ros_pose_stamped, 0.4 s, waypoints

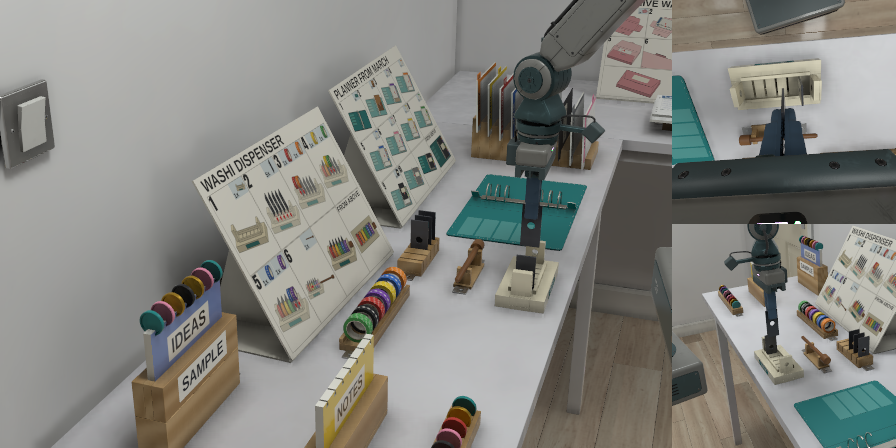R 372 -107 930, 0 0 -100, 18 98 0, 2. Camera 428 1382 1515, 16 -91 -38, -98 -17 -1
pose: {position: {x: 0.3722, y: -0.1069, z: 0.9302}, orientation: {x: 0.089, y: 0.996, z: -0.001, w: 0.001}}
gripper: {position: 0.0017}

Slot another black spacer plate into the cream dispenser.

pose: {position: {x: 0.3738, y: -0.1026, z: 0.9044}, orientation: {x: 0.089, y: 0.996, z: -0.001, w: 0.001}}
gripper: {position: 0.0000}
